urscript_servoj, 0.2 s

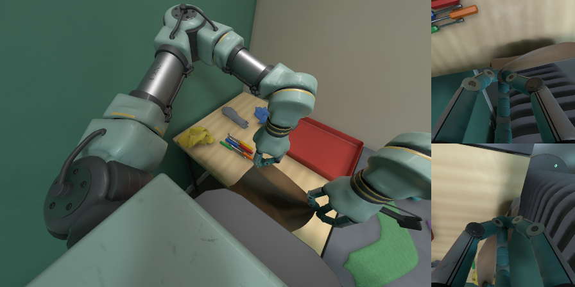R joints 104 31 -101 132 -112 95 95, 350 -104 175, 0 0 -100, -91 42 0, 0, tips 0 -1 147, 3 9 147, -13 6 144. L joints 110 29 -105 126 -106 91 -8, 373 95 193, 0 0 -100, 26 -97 0, 0, tips 0 6 148, 8 -6 149, -6 -3 148. Torso joints 361. Base. Camera 85 49 591, 49 41 -77, 64 -77 0
servoj([1.8208, 0.5365, -1.7617, 2.3001, -1.9513, 1.6616, 1.6667]) # right
rq_move(254) # right
set_thumb([0.000, -0.001, 0.147]) # right
set_index([0.003, 0.009, 0.147]) # right
set_middle([-0.013, 0.006, 0.144]) # right
servoj([1.9227, 0.5007, -1.8332, 2.2059, -1.8430, 1.5810, -0.1376]) # left
rq_move(255) # left
set_thumb([0.000, 0.006, 0.148]) # left
set_index([0.008, -0.006, 0.149]) # left
set_middle([-0.006, -0.003, 0.148]) # left
set_torso([0.361])
set_base([0.000, 0.000, 0.0000])

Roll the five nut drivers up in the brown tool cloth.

servoj([1.7851, 0.5400, -1.7944, 2.2418, -1.9959, 1.6457, 1.6730]) # right
rq_move(251) # right
set_thumb([0.000, 0.010, 0.141]) # right
set_index([-0.009, -0.005, 0.138]) # right
set_middle([-0.006, 0.003, 0.140]) # right
servoj([1.8840, 0.4872, -1.8679, 2.1343, -1.8769, 1.5615, -0.1587]) # left
rq_move(248) # left
set_thumb([0.000, -0.008, 0.141]) # left
set_index([-0.010, 0.006, 0.138]) # left
set_middle([0.009, 0.005, 0.138]) # left
